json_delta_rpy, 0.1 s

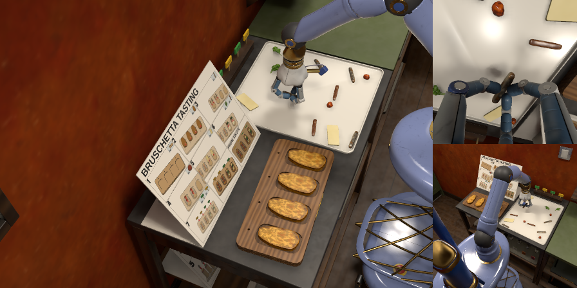R 552 7 58, 1 0 -100, 12 99 0, 10, tips 0 -16 132, 9 7 131, -8 8 130. Base. Camera 186 1116 1309, 31 -54 -78, -90 -43 -7

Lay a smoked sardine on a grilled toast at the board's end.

{"arm": {"position": {"x": -7.0, "y": 23.4, "z": 4.6}, "rotation": {"roll": 0.0, "pitch": -0.1, "yaw": -7.9}, "grip": 0.00}}
